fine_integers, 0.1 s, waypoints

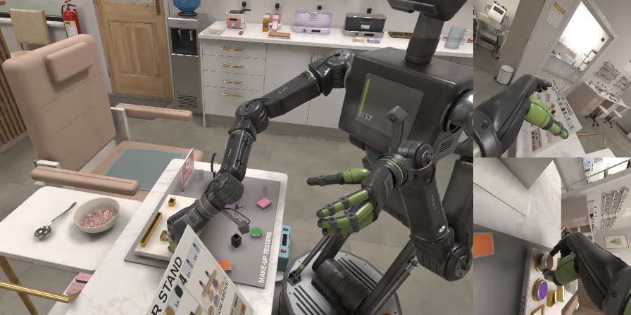R 663 -152 60, 17 -46 -87, 96 27 4, 18, tips 15 24 124, 16 69 125, 6 45 63, -10 42 57, -22 42 52. L 506 152 379, 79 -54 -29, -60 -78 -17, 96, tips 15 12 123, 21 -106 124, 4 -106 125, -13 -107 122, -28 -104 102. Base. Camera 860 415 738, -47 -69 -56, -84 55 2
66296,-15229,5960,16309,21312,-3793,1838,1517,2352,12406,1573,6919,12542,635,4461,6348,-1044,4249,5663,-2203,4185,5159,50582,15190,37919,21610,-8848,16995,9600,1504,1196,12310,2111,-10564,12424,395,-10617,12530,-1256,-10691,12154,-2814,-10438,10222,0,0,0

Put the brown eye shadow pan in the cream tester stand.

66205,-15215,5829,16240,21339,-3771,304,1517,2952,12306,1573,6219,12442,637,4483,6337,-1064,4263,5629,-2185,4159,5134,50617,15204,37904,21605,-8855,17007,9600,1501,1195,12310,2112,-10562,12425,394,-10616,12531,-1257,-10692,12153,-2815,-10437,10222,17,-14,1
